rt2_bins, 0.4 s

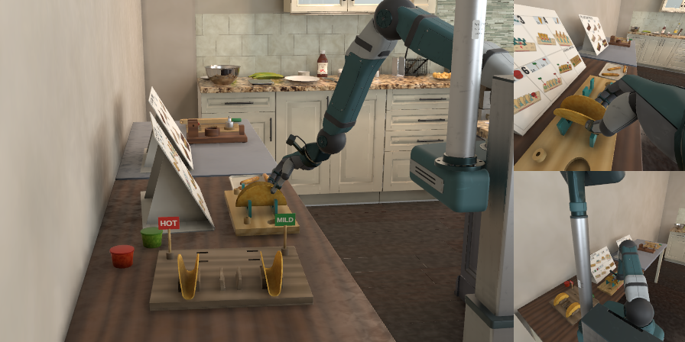R 564 430 100, 2 60 -80, 100 -1 2, 36, tips 15 21 124, 21 72 126, 4 71 125. Base. Camera -1191 688 597, 96 -12 -25, -12 -99 -1

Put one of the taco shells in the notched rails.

0 128 128 121 128 128 128 200 128 128 128 128 128 128 128 128 128 128 128 128
